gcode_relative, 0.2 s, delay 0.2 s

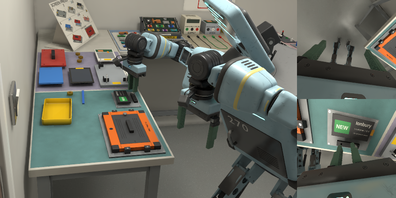R 247 -534 62, 0 -1 -100, 3 -100 1, 23. L 430 34 193, 0 0 -100, 0 -100 0, 110. Base. Camera 1082 621 713, -56 -70 -44, -80 59 8

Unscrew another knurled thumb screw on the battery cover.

T1 G91 G1 X33.0 Y35.5 Z3.6 A0.1 B-0.1 C-16.1 S23.4
